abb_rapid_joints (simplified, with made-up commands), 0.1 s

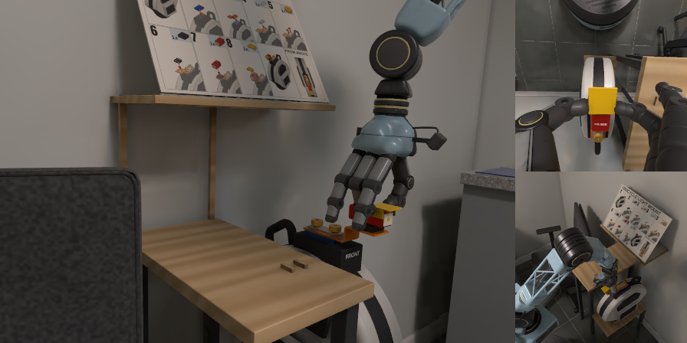R joints 46 32 34 126 -30 31 -65, 555 -144 885, 1 4 -100, 25 97 4, 35, tips 0 -29 157, 30 98 175, 0 29 159, -30 95 176. Torso joints 488. Base. Camera 307 559 1059, 60 -79 -15, -79 -61 3
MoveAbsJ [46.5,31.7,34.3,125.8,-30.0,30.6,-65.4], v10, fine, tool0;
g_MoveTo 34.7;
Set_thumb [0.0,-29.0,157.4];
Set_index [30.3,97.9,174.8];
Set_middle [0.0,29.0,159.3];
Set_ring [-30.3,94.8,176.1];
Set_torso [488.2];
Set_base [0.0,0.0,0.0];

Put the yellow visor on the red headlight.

MoveAbsJ [46.1,32.1,33.9,125.8,-30.4,30.1,-65.1], v30, fine, tool0;
g_MoveTo 19.8;
Set_thumb [0.0,-19.3,152.8];
Set_index [30.3,95.3,176.2];
Set_middle [0.0,12.5,152.9];
Set_ring [-30.3,94.4,176.2];
Set_base [0.1,0.0,0.0];
